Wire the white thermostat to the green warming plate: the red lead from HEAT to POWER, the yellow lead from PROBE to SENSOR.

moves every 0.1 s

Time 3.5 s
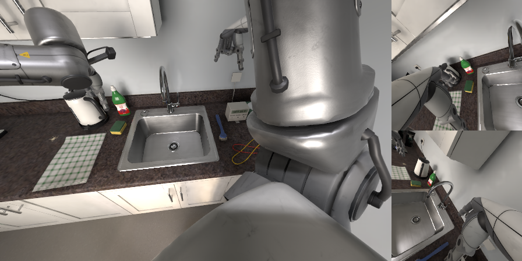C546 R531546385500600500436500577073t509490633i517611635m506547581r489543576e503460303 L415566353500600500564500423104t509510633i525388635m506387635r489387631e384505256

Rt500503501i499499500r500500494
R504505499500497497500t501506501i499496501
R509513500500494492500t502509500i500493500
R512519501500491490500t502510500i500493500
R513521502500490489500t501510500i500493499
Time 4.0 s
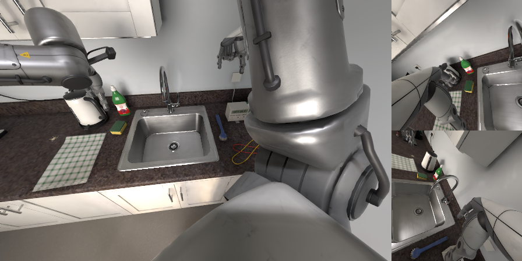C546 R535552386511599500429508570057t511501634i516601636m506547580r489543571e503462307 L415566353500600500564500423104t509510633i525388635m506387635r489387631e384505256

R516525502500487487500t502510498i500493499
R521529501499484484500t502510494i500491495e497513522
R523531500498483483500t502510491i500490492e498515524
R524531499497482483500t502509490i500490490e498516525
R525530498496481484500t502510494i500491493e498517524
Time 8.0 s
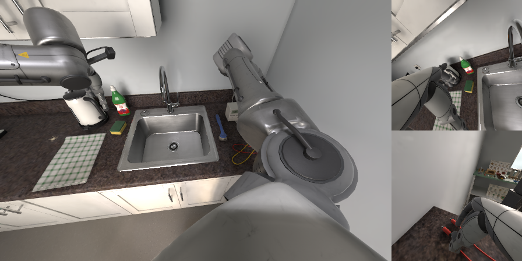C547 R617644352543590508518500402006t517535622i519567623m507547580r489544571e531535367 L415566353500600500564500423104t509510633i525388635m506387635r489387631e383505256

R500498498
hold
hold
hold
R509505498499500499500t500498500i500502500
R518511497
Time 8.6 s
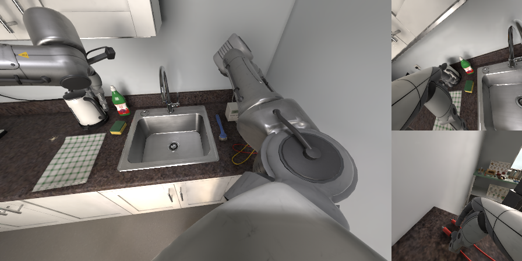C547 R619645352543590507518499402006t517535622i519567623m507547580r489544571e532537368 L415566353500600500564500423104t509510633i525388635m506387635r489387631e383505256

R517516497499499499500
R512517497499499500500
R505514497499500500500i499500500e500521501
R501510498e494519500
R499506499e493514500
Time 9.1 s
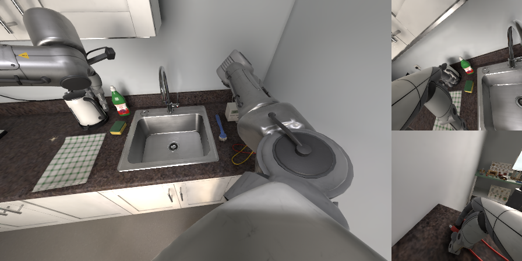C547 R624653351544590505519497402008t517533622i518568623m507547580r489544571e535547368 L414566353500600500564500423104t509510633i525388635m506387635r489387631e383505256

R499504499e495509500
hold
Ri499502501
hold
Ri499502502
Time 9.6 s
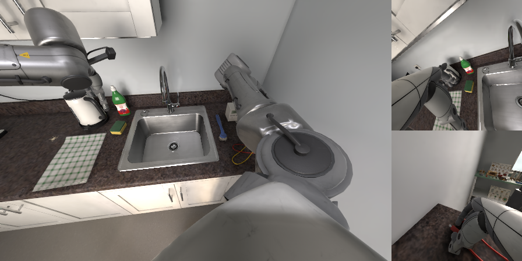C546 R624654352544590505519496402008t517533622i519567623m507547580r489544571e534549368 L415566353500600500564500423104t509510633i525388635m506387635r489387631e384505256

Ri499503502
hold
hold
hold
Ri498503502
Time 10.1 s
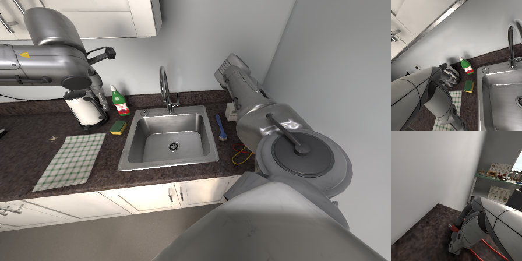C546 R624654352544590504519496402008t517533622i519568623m507547580r489544571e534549368 L415566353500600500564500423104t509510633i525388635m506387635r489387631e384505256

hold
hold
R500501499i498503501
R499499499
R498499500
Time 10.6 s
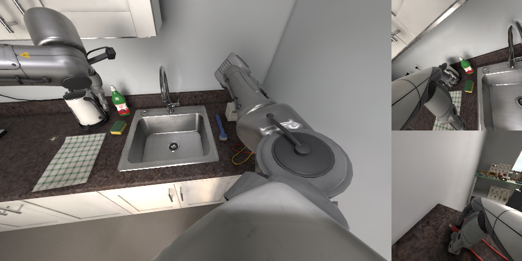C547 R624653352544590505519496402009t517533622i518569624m507547580r489544571e534549368 L415566353500600500564500423104t509510633i525388635m506387635r489387631e383505256

R497499502
R497501501
R499503500
R500503499
R499503499i499500500
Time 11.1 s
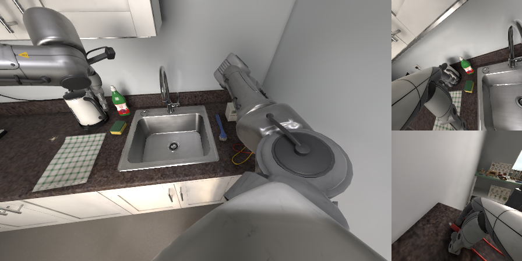C547 R624654353544590505519496402009t517533622i518570624m507547580r489544571e534549368 L415566353500600500564500423104t509510633i525388635m506387635r489387631e383505256

R499503499i499500500
Ri499500500
hold
Rt500499501
hold
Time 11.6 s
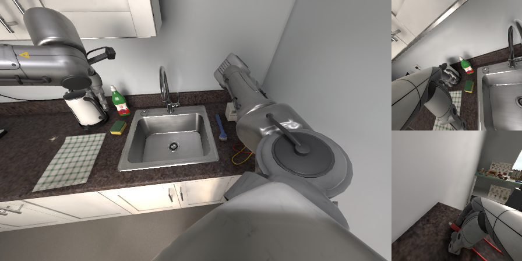C546 R623654353544590506519497402009t517533621i518569624m507547580r489544571e534549368 L415566353500600500564500423104t509510633i525388635m506387635r489387631e383505256

Ri500499500
Rt500503501i500495500
R500503499
Rt501503501i501495500
Rt500503501i500496501
Rt500503501i500496501
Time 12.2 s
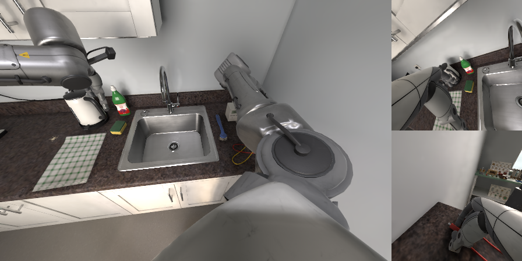C547 R623654353544590506519497402003t517536622i519564624m507547580r489544571e534549368 L415566353500600500564500423104t509510633i525388635m506387635r489387631e384505256

Rt500500501i499500500
Rt500505498i501494497m500500499r500500499
Rt501513495i503487493m500500497r500500497
Rt502519492i504481489m500500496
Rt501518494m500500496r500500497
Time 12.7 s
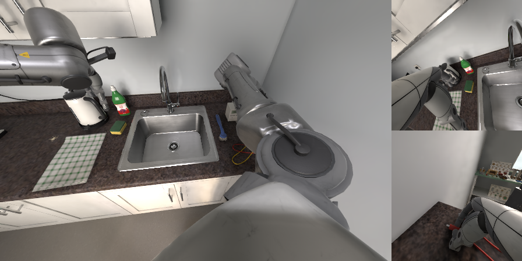C547 R623654353544590506519497402000t518539620i520560622m507547577r489544569e534549368 L415566353500600500564500423104t509510633i525388635m506387635r489387631e384505256

Rt501517495m500500497r500500497
Rt501517494i503484491m500500497r500500497
Rt501517494m500500497r500500497
Rt501518494m500500497r500501497
R500500498t501517494m500500497r500501497
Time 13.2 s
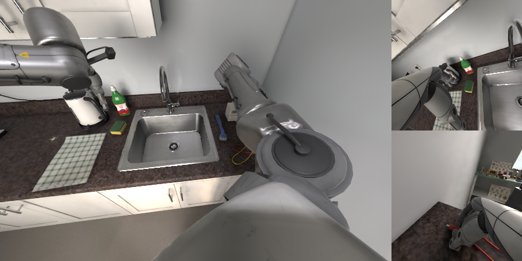C547 R623654353544590506519497402000t518539620i520560622m507547572r489545564e534549368 L415566353500600500564500423104t509510633i525388635m506387635r489387631e383505256

R500492498t501517494m500500497r500501497
R499483499500499500500t501517494m500501497
R496474503500493500500t501513496i502488494r500501498
R493469505500487500500t500507498i501493497m500501498r500501498
R490469509500484500500t500507498m500501499r500501499
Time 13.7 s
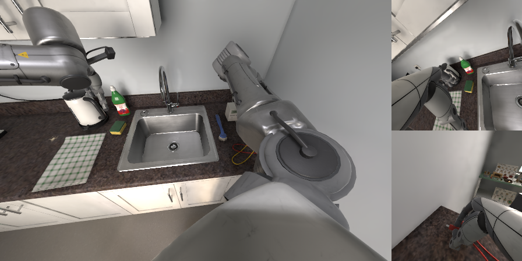C547 R621645354542590510529497404000t518540621i520561623m507548568r489546560e530538367 L414566353500600500564500423104t509510633i525388635m506387635r489387631e383505256

R488472512501483499500t501509497i501490495
R486475515501482499500t501511496i502488493
R484478518500482500500t501513495i502486492
R484482520500482500500t501515494i502484491
R483485521500482500500t501514494i502485491
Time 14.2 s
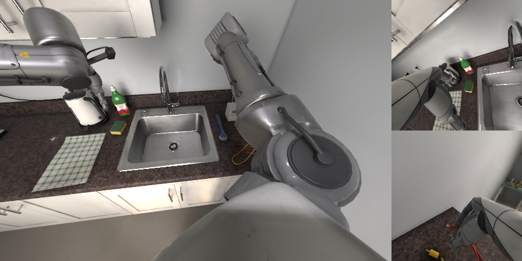C547 R613632365536590524559498419000t518540621i520561623m507549568r489546560e523522364 L415566353500600500564500423104t509510633i525388635m506387635r489387631e383505256

R482488522500482500500t501509497i501491495m500500499
R481490523501482500500t500507498i495494497
R481494524501482500500
R482497524501482500500i498495497m500500501
R482499525501482500500
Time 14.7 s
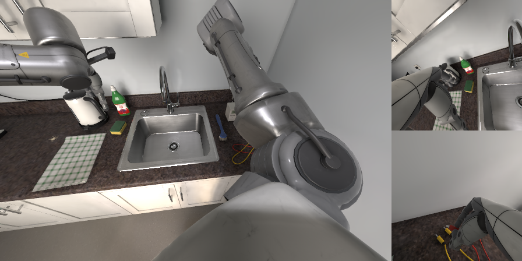C547 R603628379526590535583498444000t518539622i519561623m507549567r489546560e517515361 L415566353500600500564500423104t509510633i525388635m506387635r489387631e383505256

R482501525501482500500t502509497i502492497
R482503525500482501500
R483505525500482501500t502511496i502490496
R484507525501482500500t502509496
R485509525501482500500t502512495i501489494
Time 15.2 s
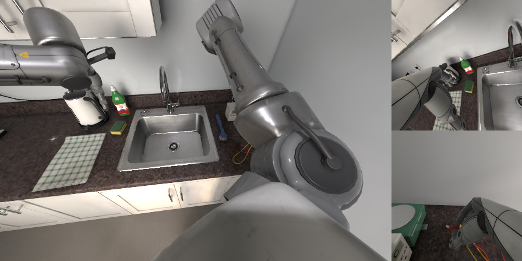C547 R593631394512590542597499475000t518540622i520561624m507549568r489546560e517515360 L415566353500600500564500423104t509510633i525388635m506387635r489387631e383505256

R486512524500482501500t502514495i502487493
R488515524500481501500t503516494i503485492e508514506
R490518522501481501500t503518492i503483490e498526507
R492521520501483501500t503519490i500481488e491536507
R494522515500488500500t503520490e487537505
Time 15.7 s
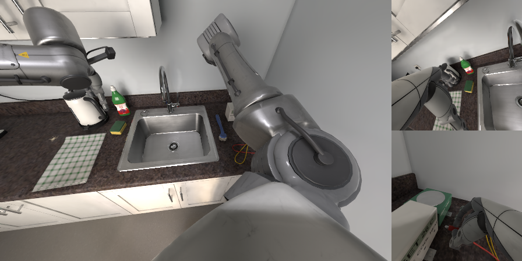C547 R586641407496590544600500509000t518540622i521560623m507549568r489546560e517526364 L415566353500600500564500423104t509510633i525388635m506387635r489387631e383505256

R496520510500493500500t504521490i502480489e488535503
R498511504t504520491i503482490e492522501
R500503500t503514494i502488494m500500499
R500499498500500500500t503510496i501492496
Rt503510496
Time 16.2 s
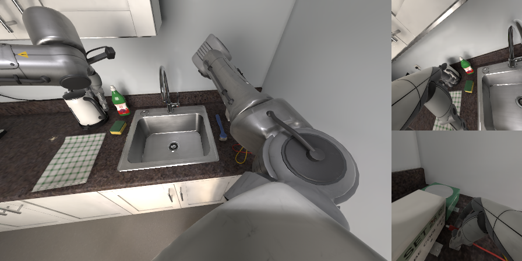C547 R585647410493590543599500516000t518540622i519560623m507549567r489546560e514535364 L415566353500600500564500423104t509510633i525388635m506387635r489387631e383505256

Rt503511496
Rm500500501
hold
hold
hold
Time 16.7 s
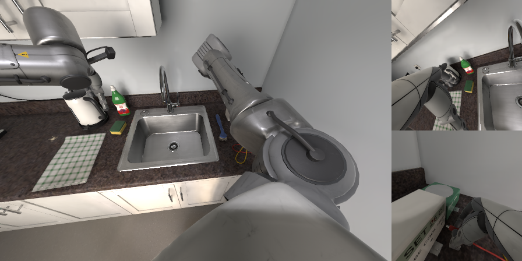C547 R585647411493590543599500516000t518540622i519560624m507549568r489546560e514535364 L415566353500600500564500423104t509510633i525388635m506387635r489387631e383505256

R498498500498500501500e496501499
R499496503496501500500e494504499
R500496506i502490495e494506499
R500497507t503514494i502488494e494508499
R499498506t503512495i502490495e491510498
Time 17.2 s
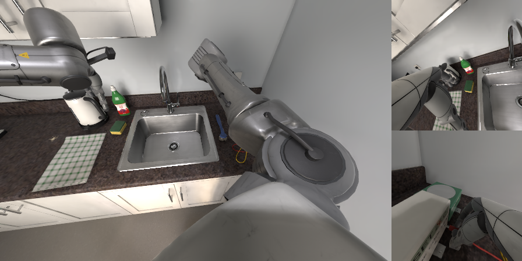C547 R585646413493592540599501515000t518540622i519560624m507549568r489546560e511538363 L415566353500600500564500423104t509510633i525388635m506387635r489387631e383505256

R499498505t503511496i502492497e491512498
R500499502
Rt503513495i502489495
Rt503514494i502487493
Rt503516492i502484491
